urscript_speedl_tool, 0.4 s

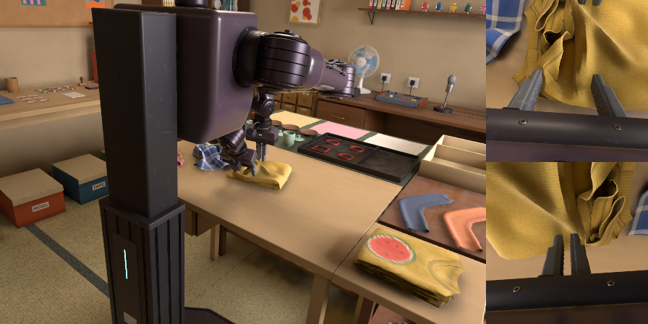R 101 498 1224, 7 98 16, -93 0 38, 8. L 38 511 1126, 24 78 58, 93 0 -38, 60. Base. Camera 1332, 2 39 92, 100 -6 0

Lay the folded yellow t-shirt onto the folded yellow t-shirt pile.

speedl(in_tool([0.001, 0.004, 0.019, 0.00, 0.00, 0.00]), a=5) # right
rq_move(234) # right
speedl(in_tool([-0.017, -0.001, 0.021, 0.00, 0.00, 0.00]), a=5) # left
rq_move(115) # left
set_base([0.000, 0.000, 0.000])
